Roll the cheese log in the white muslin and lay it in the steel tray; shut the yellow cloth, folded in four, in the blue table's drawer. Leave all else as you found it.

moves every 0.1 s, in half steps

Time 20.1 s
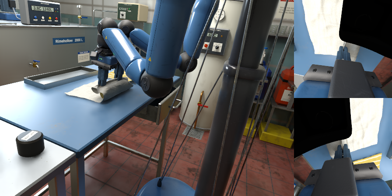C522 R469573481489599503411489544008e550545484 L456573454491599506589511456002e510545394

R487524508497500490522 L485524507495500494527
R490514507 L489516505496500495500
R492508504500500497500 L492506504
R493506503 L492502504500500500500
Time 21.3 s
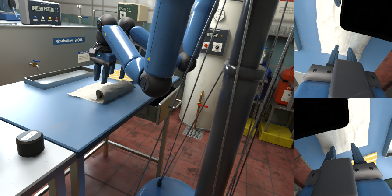C522 R469569481484599503411484544058e549545485 L455569454487599510588516456036e509545395

R536498481500500503540 L534498483502500501540
R520502489500500500529 L520500489502500501540
R507502497 L507502497500500500536
hold
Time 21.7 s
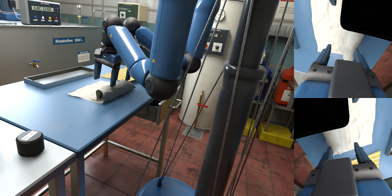C522 R473569479483599503411484544070e554545485 L459569452486598511588517456080e513546390

hold
hold
hold
hold
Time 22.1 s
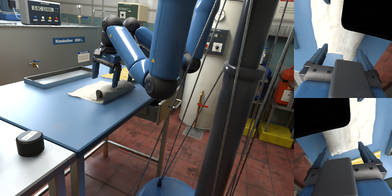C522 R473569479483599503411484544094e554545485 L459569452486599510588517456094e513546391

hold
hold
R512520494500500493500 L510520493493500495500
R523540489501500488500 L521540488490500490500
R517552493501500488500 L516554492491500491500
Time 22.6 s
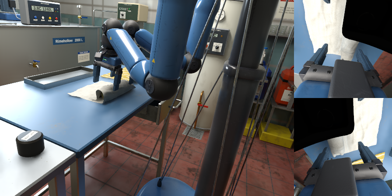C522 R475573478488599503411488543094e555546485 L461573451490599506589512456094e514546390

R506556499501500491500 L504556498495500497500
R488540506 L488540506
R474518513 L474516513498500499500
R468490517 L467490516
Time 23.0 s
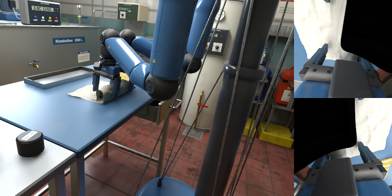C522 R474582478492600504410491543094e554545485 L460582451492600504589509455094e513546391

R468472517 L467470516
R467466516 L468464517
R466468517 L466468517
R462472519 L462474519502500501500
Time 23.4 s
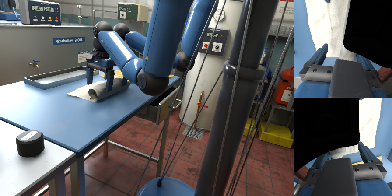C522 R466576483492600504410491543094e545544485 L452575456492600504589509456094e506545398

R459478520499500502500 L461480521
R458484521 L457486523502500501500
R457490523 L455490522
R455494522501500498500 L455494522500500500500
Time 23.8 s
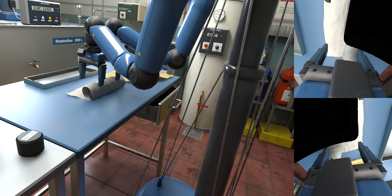C522 R456572487491600503410491543094e536542485 L442572460492600505589509456094e499543404

R456498520 L457496523
R457500523 L457500523
R457502523 L458502521
R462498519 L463498518
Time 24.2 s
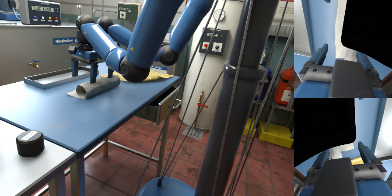C522 R446572492493600504410492543094e526539487 L433571465492600504589509456094e491540411

R474494513 L472492515
R503488500500502503500 L503486500
R536482481 L536482481500500503500
R560486467501500506500 L561488470504500505500
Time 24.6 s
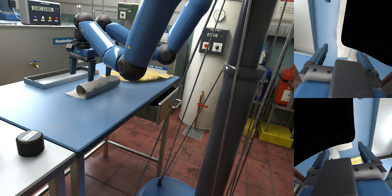C522 R446569492492600504411491544094e526539487 L432569465492600504589509456094e491540411

R567496464501498508500 L569496465505500506500
R545500478 L545500478
R515500493499500502500 L515500493502500501500
hold
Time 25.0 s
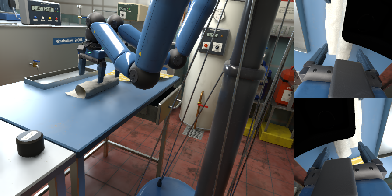C522 R457568487487599504411487543094e536542485 L443568460488599507589514456094e500543404

hold
hold
hold
hold
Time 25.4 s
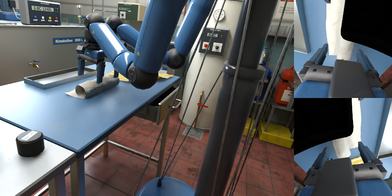C522 R456569487488599504411488544094e536542485 L442569461489599507589513456094e499543404

R502498497 L503498500
hold
R500500500
hold
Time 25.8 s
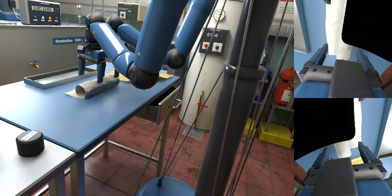C522 R456569487488599504411488543094e536542485 L442569461489599507589513456094e500543404

hold
R499526502501500498500 L500526500498500499500
R496554502501500496500 L497554500495500497500
R495564504499500494500 L493564503496500495500
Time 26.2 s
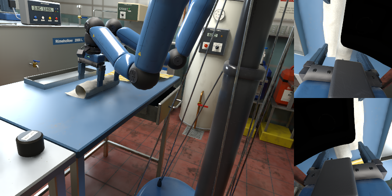C522 R456573487489599504411488543094e537543485 L442573461489599506589512456094e500543404

R491558506499500494500 L489558505498500496500
R480530511 L477530511497500498500
R467498516 L467498516
R466476517 L466476517
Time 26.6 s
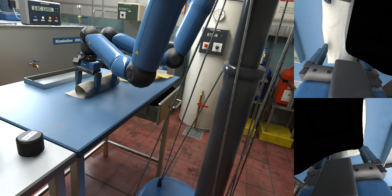C522 R451582490492600504410491543094e533542486 L437581463492600503589509455094e497542406

R468468517 L467468516
R466466517 L466466517
R463468518 L464470519
R461474521 L461474521
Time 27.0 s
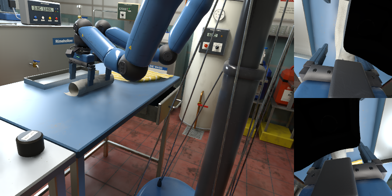C522 R443575493492600503410491543094e525538487 L429575467492600504589509455094e490539412

R458480521 L458480521
R456486520 L456486520
R455490522 L456490520
R457494523 L457494523
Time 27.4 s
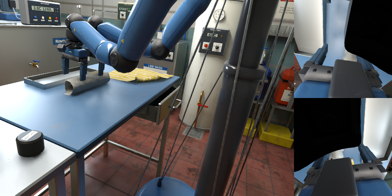C522 R434572498492600503410492543094e515533489 L420571472492600503589508455094e482534418

R457498523 L457498523
R457502523 L455502522
R457506523 L455504522
R462502519 L462500519
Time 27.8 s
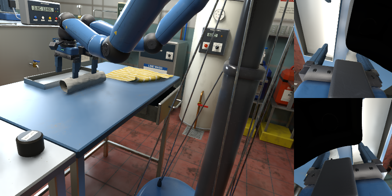C522 R425571503493600503410492543094e506527492 L411571476492600503589508455094e474527423

R471492514502502501482 L472492515502500501482
R501484498502500504500 L500484500502500504500
R532476483504500508500 L532476483503500507500
R554484472504500508500 L554482472504500508500
